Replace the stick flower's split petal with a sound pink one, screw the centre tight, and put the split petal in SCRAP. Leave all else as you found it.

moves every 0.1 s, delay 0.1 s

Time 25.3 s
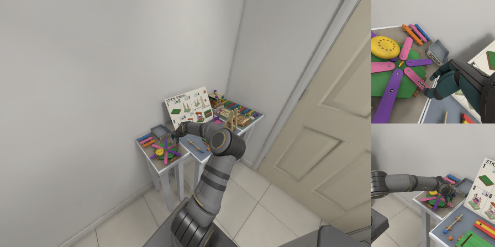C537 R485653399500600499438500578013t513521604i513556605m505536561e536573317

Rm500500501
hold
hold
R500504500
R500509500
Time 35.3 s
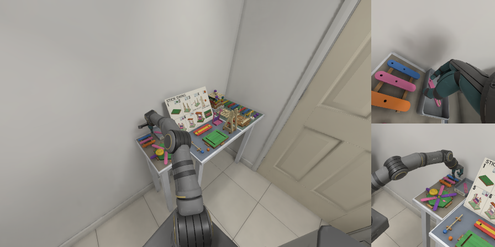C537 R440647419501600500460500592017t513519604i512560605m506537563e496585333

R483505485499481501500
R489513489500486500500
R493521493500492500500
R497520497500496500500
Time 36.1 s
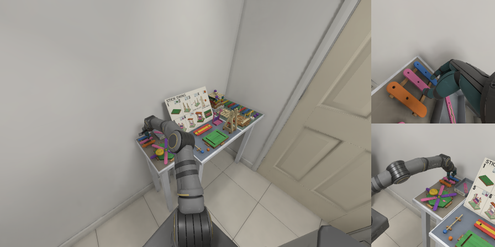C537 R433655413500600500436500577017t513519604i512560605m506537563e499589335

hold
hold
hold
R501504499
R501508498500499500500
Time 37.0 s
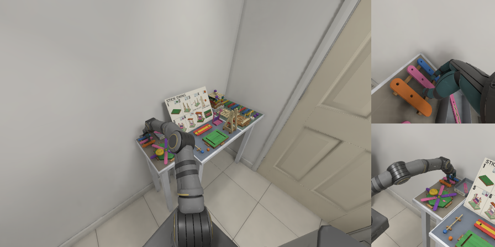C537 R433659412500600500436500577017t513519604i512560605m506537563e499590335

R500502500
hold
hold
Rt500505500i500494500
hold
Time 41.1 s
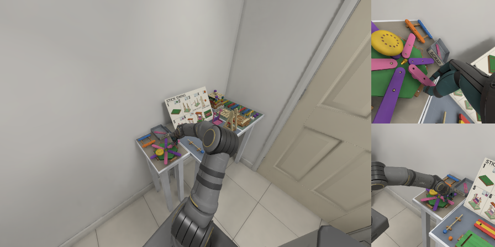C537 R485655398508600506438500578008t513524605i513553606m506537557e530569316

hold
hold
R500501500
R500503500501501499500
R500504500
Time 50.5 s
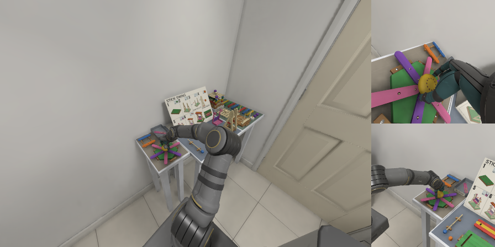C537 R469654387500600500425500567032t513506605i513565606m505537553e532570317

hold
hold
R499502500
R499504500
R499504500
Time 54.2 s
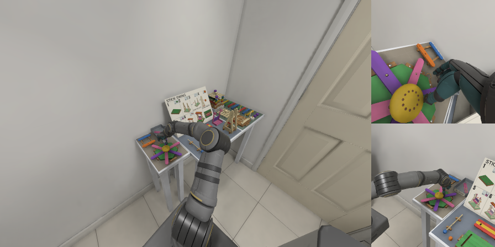C537 R464656398500600500421500562039t506507604i512580606m505537562e529579326

R509500480500499500500t503490499
R501500478500498500500t506492499
R494500479t508495500
R487500483t509498501
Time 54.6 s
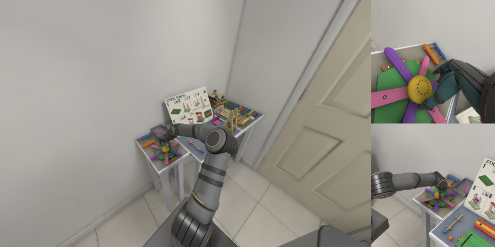C537 R467656391500600500420500560052t506494603i512580606m505537562e533576322

R481500487500499500500t509502501
R478500494t508505501
R478500501500498500500t505508502
R481500510t502508501
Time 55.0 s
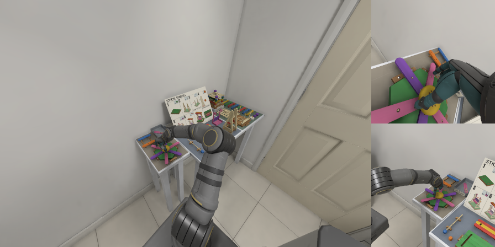C537 R461656387500600500419500559054t516492603i512580606m505537562e530574321

R484500515500498500500t500508501
R491500519t497509501
R498500521500498500500t495507501
R507500521t493505501
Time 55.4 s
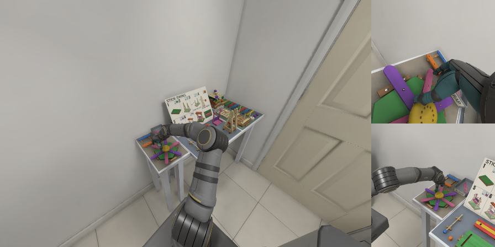C537 R456656392500600500418500557046t521500604i512580606m505537562e526576326

R513501519500498500500t491501500
R519501512t490497500
R522501506500498500500t490493499
R523501497t492490499
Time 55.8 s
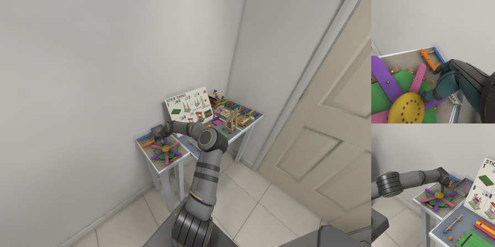C537 R460656398500600499417500556036t514510605i512580606m505537562e528581328

R520501490500498500500t495487498
R514500483500498500500t500486498
R508500480500498500500t503489498e513493488
R500500478t505492499e508492490
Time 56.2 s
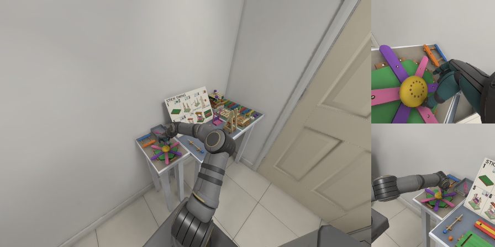C537 R466656394500600500416500554047t504499603i512580606m505537562e533581325

R494500479500499500500t506496500
R487499483500498499500t507500501
R482499488t507503501
R478500495500499500500t508506502
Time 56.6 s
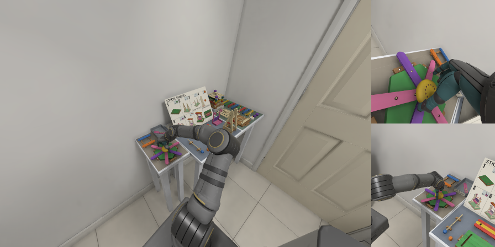C537 R464656387500600500414500552054t509491602i512580606m505537562e535578322

R477500502500499500500t506508501
R480500511500498500500t504510501
R485500516t500510501
R492500520t498508501
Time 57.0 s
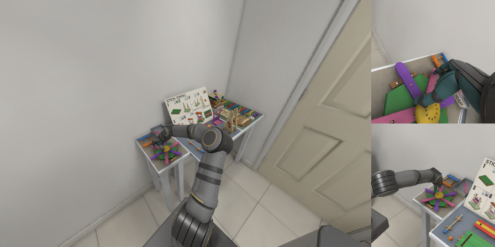C537 R457656388500600500414500550049t520497603i512580606m505537562e530577325

R499500522500499500500t495506501
R507500521500498500500
R513501518t493501500
R519501512501498500500t493497500
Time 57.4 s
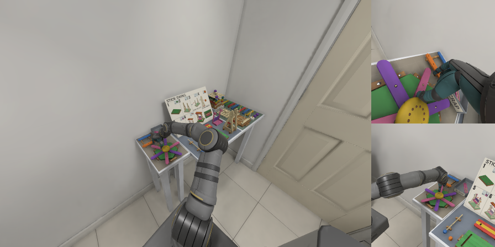C537 R456656395500600499413501549038t520508604i512580606m505537562e528582329

R522501505500498500500t493493500
R522501497500498500500t495490500
R520501490500498500500t497486499
R515501483t501485499
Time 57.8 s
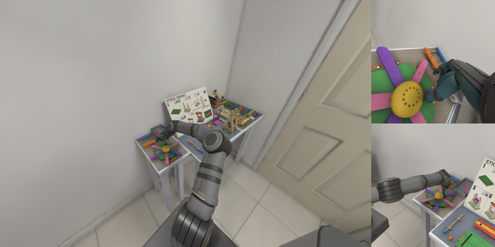C537 R464656396500600500412500547035t509510604i512580606m505537562e532584328

R509500479500499500500t505486499
R502500480499499500500t508491499
R498499485t510496500
R497500491t509500500
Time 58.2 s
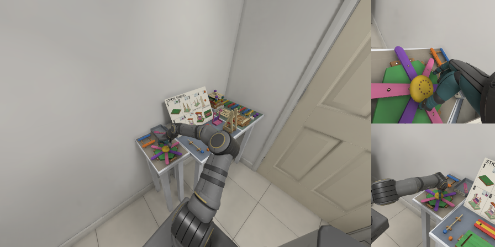C537 R467657390500600500411500545052t509494603i512580606m505537562e537582324

R498499496500500500500t506503501
R498500499t505505501
Rt503507501
Rt503508501
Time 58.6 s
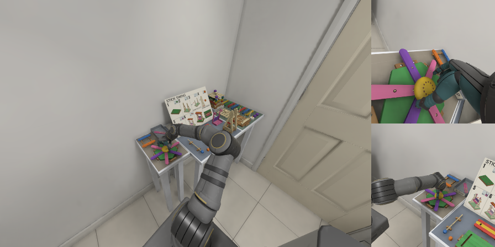C537 R466657389500600500411500545052t514494603i512580606m505537562e537581323

Rt503508501
R499500500
R502500498t502508500
R506499496
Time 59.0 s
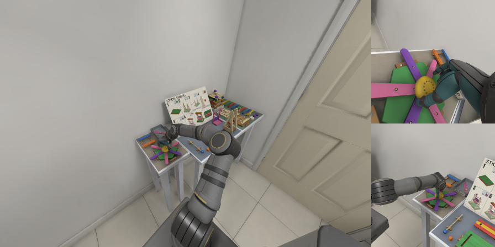C537 R467657388500600499411500545049t514497604i512580606m505537562e537581323

R508499495t502508501
R507499496
R504500498t500500501
Rt497496500
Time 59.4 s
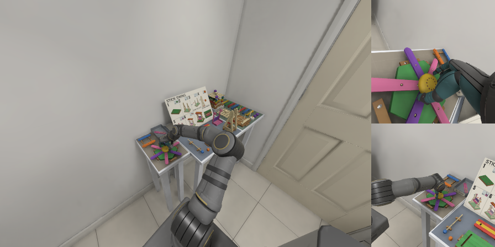C537 R469656387500600500411500545041t516505605i512580606m505537562e539580322

Rt497495500
R500500500t497502500i500499500
Ri501497500
hold
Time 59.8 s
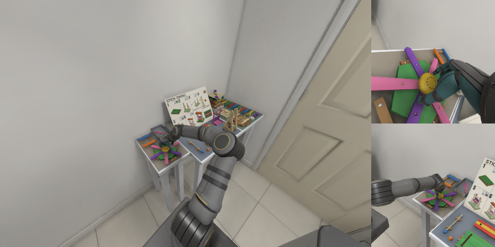C537 R470656387500600500411500545043t513502605i512579606m505537562e540580321

Rt500503500i500497500
Rt500503500i500497500
hold
Rt500502500i500497500
Rt500502500i500497500
Rt500502500
Rt500502500i500497500
Rt500503500i500497500
hold
Rt501503500i500497500
hold
Rt501512499i501489499m500500498
Rt501520497i501481497m500500497
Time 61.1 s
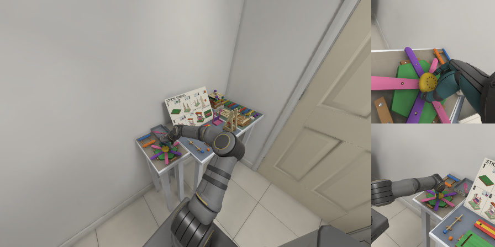C537 R470656387500600500411500545030t513511605i513569606m505537561e540580321

R500500500500501500500t502521496i502479496
R500500500500505500500t502523495i502477496m500500497
R500500500500510500500t502523495m500500497
R499500500500515500500
R499500500500519500500m500500497
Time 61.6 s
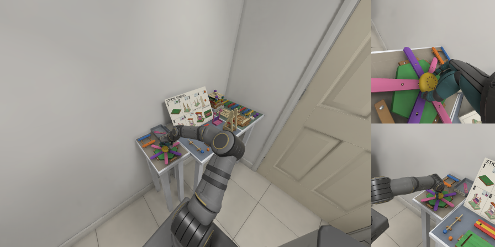C537 R470657387500600500415500552029t512512604i513569606m505537558e538578320

R499500500500521500500
R499500500500522500500
R499501500500522500500t507523496m500500498
R500501501500522499500
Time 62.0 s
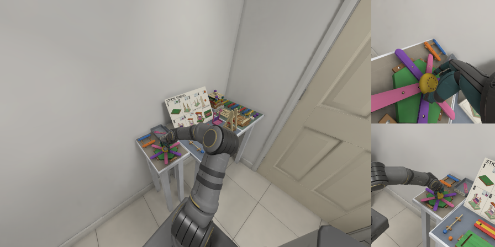C537 R470657387499600500431500572029t506511604i515568606m505537555e530569317

R500500500500500500500t512524496m500501498
R499500500
hold
hold
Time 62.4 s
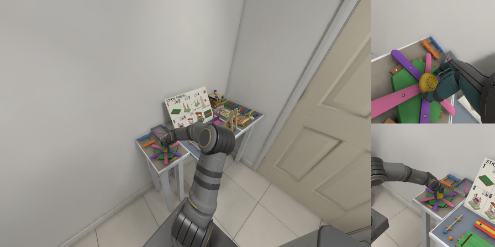C537 R469657387499600500434500575029t511511605i514568606m505538553e526566315

hold
R499500500
hold
hold
R499500500
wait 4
Rt507524495i500479496
Rt505516498i500486498
Rt501504500i500497500
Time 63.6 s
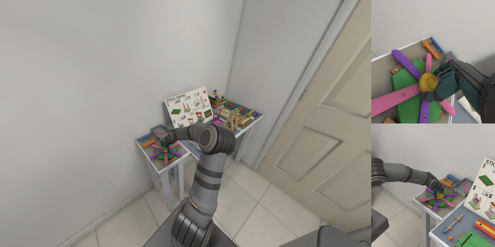C537 R470657387499600500433500575030t512511605i513568606m505538553e527567315

Rt500499500i502501500
Rt500499500i501501500
R500500500t500498500i500502500
Rt500498500i500502500
Rt501492500i500507500m500499502
Rt501491500i500509500m500500505
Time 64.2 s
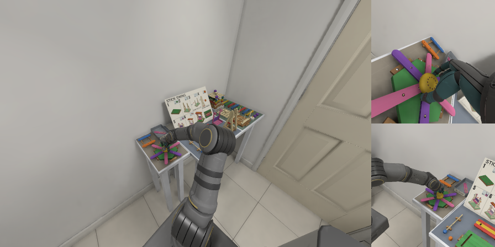C537 R470657387499600500433500575035t511508605i513571606m505538553e527567315

Ri499506500m500500505
Rt501497500m500500505
R500497500m500499504
R499489500m500499504
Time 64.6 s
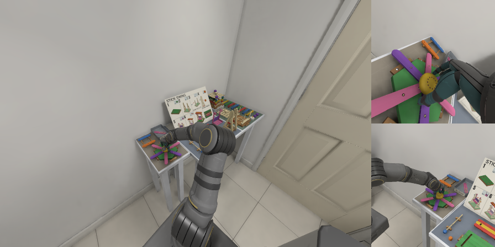C537 R470657387499600500433500575046t512500605i513579606m505537559e527567315

R499479499
R499470498
R501465496
R503463493
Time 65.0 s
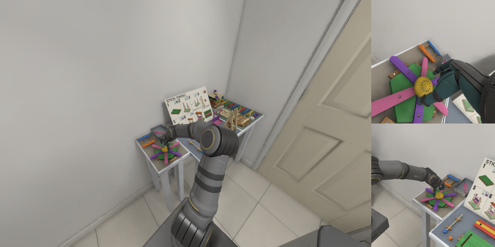C537 R470648386499600500433500575045t513500605i512579606m505536562e527564312

R504465490
R503472489
R502480491
R501490495
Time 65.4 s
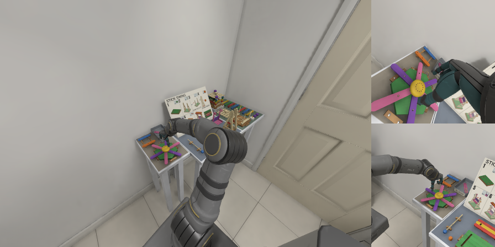C537 R471636383500600500433500575045t513500605i512579606m505536562e528560304

hold
hold
R498511505
R497522509500500499500
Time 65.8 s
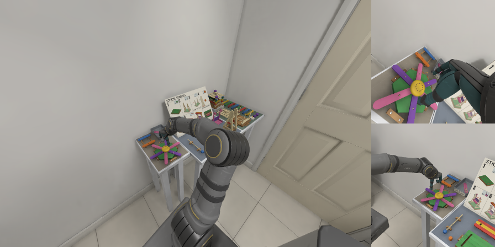C537 R471635382499600500433500575045t513500605i512579606m505536562e529559302

R496534512
R496539510
R497537507
R498531503
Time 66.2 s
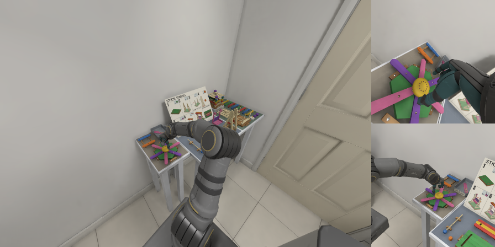C537 R470647385500600499433501575045t513500605i512579606m505536562e527562309

R500522501
R500516500t500502500i500498500
R500510500t500504500i500496500
R500506500
